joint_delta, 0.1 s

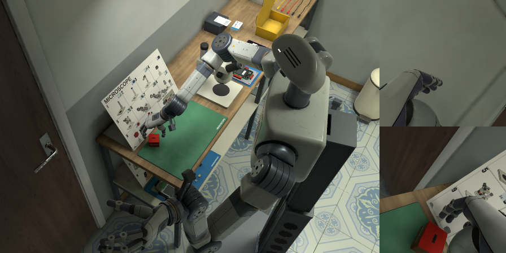R joints 67 36 -109 89 27 -38 73, 570 -137 879, 0 0 -100, 96 30 0, 70, tips 15 4 124, 24 89 125, 6 89 125, -10 41 66, -21 39 59. L joints 25 19 35 142 -15 -63 82, 416 523 1480, 95 27 17, 32 -88 -35, 96, tips 15 12 123, 21 -106 124, 4 -106 125, -13 -107 122, -28 -104 102. Torso joints 863. Base. Camera 187 784 2241, 14 -59 -79, -96 -27 4

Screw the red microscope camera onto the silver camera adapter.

R472485506463479519506501t500500500i500500500m500501500r500500500l500500500 B500500500
